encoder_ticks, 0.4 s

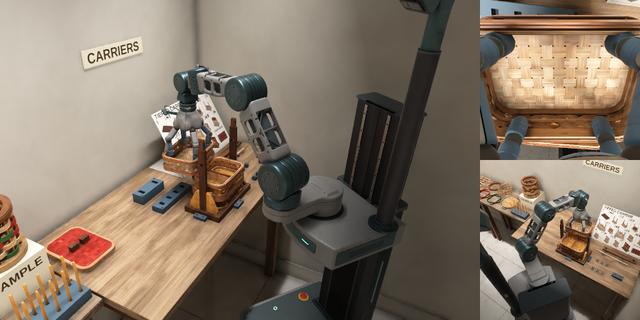R joints -6 79 30 74 -1 75 110, 362 -414 1007, 1 -1 -100, -100 3 -1, 122, tips 0 -71 158, 71 0 158, 0 70 158, -70 0 158. Torso joints 584. Base. Camera 739 766 1646, -39 -78 -49, -90 44 2
1977,2946,2394,2888,2036,2903,3300,122,0,-71,158,71,0,158,0,70,158,-70,0,158,584,0,0,2048

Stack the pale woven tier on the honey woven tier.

1989,2973,2385,2906,2040,2898,3327,160,0,-97,151,97,0,150,0,101,149,-101,0,149,584,0,0,2048
